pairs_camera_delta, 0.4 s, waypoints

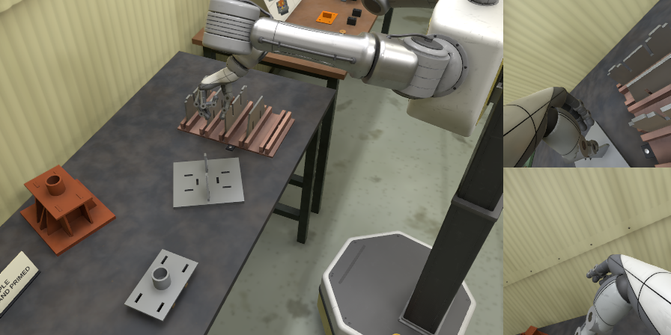R 31 -605 1361, -61 78 -12, -76 -53 39, 104, tips 9 -10 133, 25 112 135, 7 113 135, -11 113 131. L -106 -153 1411, -4 90 43, 99 8 -9, 25, tips 15 -30 134, 26 -71 135, 7 -71 136, -11 -43 71. Camera 1037, 0 -71 -71

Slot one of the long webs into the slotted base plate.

R: position x=+0 y=+0 z=+0 | L: position x=+54 y=-92 z=+83 rotation rx=+1.7 ry=+11.3 rz=+11.0 grip=-1 thumb thumb_x=+0 thumb_y=-1 thumb_z=+0 index index_x=+0 index_y=+0 index_z=+0 middle middle_x=+0 middle_y=+0 middle_z=+0 ring ring_x=+0 ring_y=+0 ring_z=+0
